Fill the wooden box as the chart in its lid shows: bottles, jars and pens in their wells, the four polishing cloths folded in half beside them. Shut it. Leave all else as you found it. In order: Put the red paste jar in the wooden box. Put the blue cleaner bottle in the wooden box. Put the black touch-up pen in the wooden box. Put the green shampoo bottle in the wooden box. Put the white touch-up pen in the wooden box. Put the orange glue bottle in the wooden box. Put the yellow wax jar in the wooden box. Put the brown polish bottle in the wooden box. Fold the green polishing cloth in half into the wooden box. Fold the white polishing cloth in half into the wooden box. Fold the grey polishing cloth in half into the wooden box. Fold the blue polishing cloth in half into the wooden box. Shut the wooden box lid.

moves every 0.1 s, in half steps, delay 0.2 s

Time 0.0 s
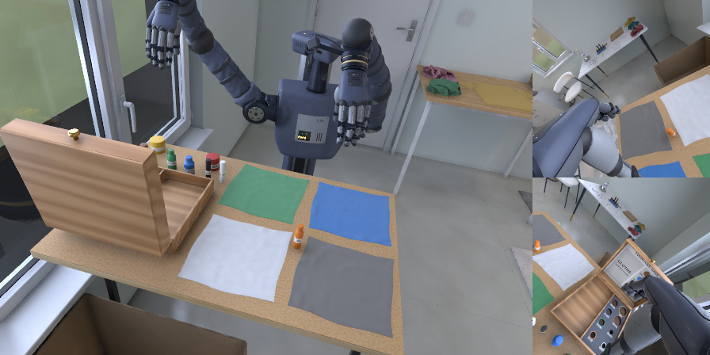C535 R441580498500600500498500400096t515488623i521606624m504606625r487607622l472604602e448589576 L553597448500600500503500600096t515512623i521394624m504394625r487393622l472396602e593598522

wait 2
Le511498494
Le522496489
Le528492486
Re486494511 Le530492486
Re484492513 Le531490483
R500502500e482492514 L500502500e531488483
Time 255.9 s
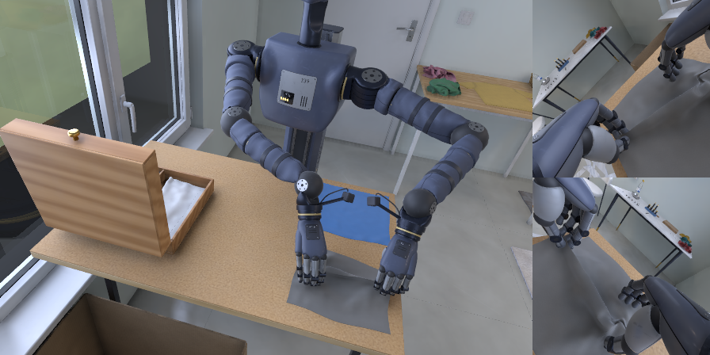C535 R548680408509600498505498400062t515508625i521585625m504585625r488585622l473588609e488623493 L587676396499600498545502589000t516458622i520444625m504443624r488447622l472445609e653610476

R500508502
R500508500
R500506500
R500506502
R500508500
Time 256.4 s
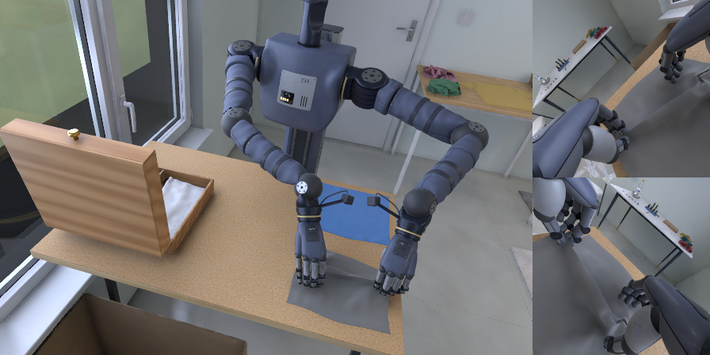C535 R548682408509600498505498400062t515508625i521585625m504585625r488585622l473588609e488624493 L587675396499600498545502589000t516458622i520444625m504443624r488447622l472445609e653610476

hold
Rt501501500
hold
R500506500m501500500
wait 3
R500508500
hold
Rt501502500
hold
Rr500496500l500496500
R500506500t501506500i500497500m500498500r500494500l500494500
Rt501511500i500495500m500497500
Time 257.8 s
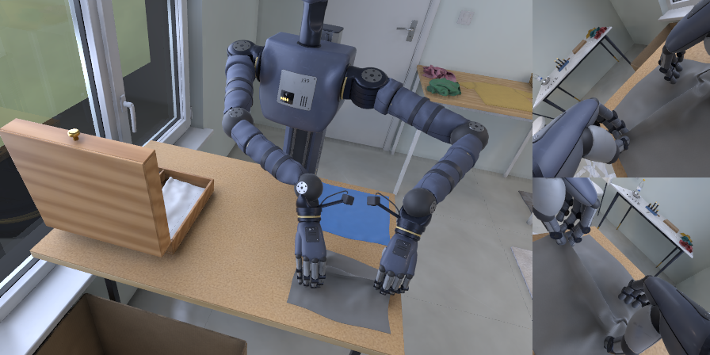C535 R548682408509600499505498400063t515508624i521585625m504585625r488585622l473588609e489624493 L587675396499600498545502589000t516458622i520444625m504443624r488447622l472445609e653610476

R500508500t501511500i500495500
Rt500510500i500495500m500495500r500498500l500498500
Rt500509499i500496499m500495499r500497500l500497500
Rt500510499i500496500m500495500r500496500l500496500
R500508498i500497500m500496500r500496500l500496500
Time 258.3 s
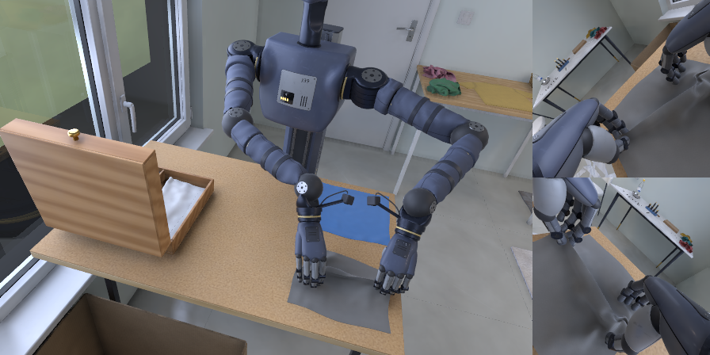C535 R548682409509600499505498400050t515515624i521578625m504581625r488578622l473580609e488624493 L587675397499600498545502589000t516458622i520444625m504443624r488447622l472445609e653610476

R500508498t500509499i500496500m500496500r500496500l500496500
Rm500495500r500496500l500496500
Rt500507500i500497500m500495500r500496500l500497500
Rt500505500i500498500l500497500
Rt500506500i500497500m500495500r500497500l500497500
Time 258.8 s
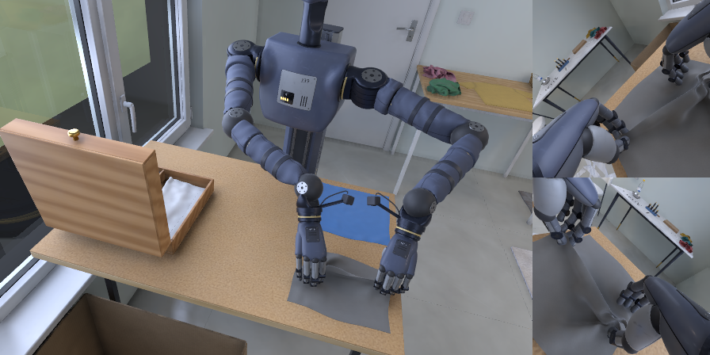C535 R548682408509600498505498400038t515522624i521573625m504577625r488573622l473574609e489624493 L587675396499600498545502589000t516458622i520444625m504443624r488447622l472445609e653610476

Ri500497500m500496500r500497500l500497500
Rt501507499i500496500m500495500r500497500l500497500
Rr500497500l500497500
R498506498t501508498i500496499m500496499r500497500l500497500
R498506500m500496500r500497500l500497500
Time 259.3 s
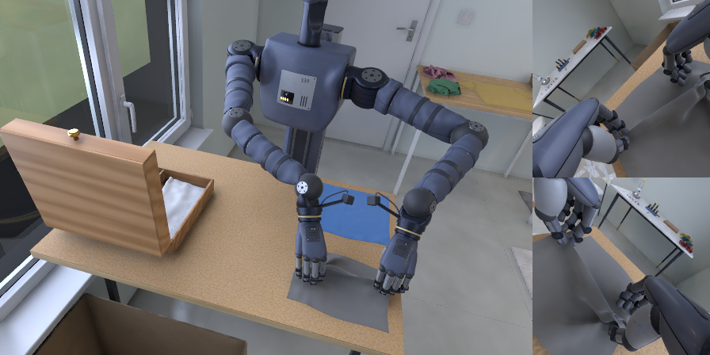C535 R548682409509600498505498400029t515526624i521569625m504572625r488568622l472570609e489624493 L587675397499600498545502589000t516458622i520444625m504443624r488447622l472445609e653610476

R498508500t500504499i500497499
Rt500503500m500497500
Rm500497500r500499500l500499500
R498508502i500499500m499496500l500499500
Rt500502500i500498500r500498500l500498500
